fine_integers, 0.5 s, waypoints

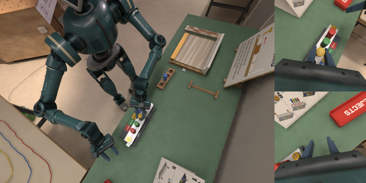R 549 -430 933, 61 -16 -77, -25 -97 1, 43. L 521 -175 937, 34 -53 -78, -84 -54 1, 26. Base. Camera 695 -250 1663, -37 23 -90, 73 68 -13
54891,-42975,93315,28543,-3523,10209,4330,52081,-17450,93658,23685,-12825,8302,2557,0,0,0

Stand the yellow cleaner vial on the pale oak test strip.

54893,-42953,93316,28544,-3523,10211,4331,51961,-17520,92326,23678,-12826,8301,1632,17,7,-4
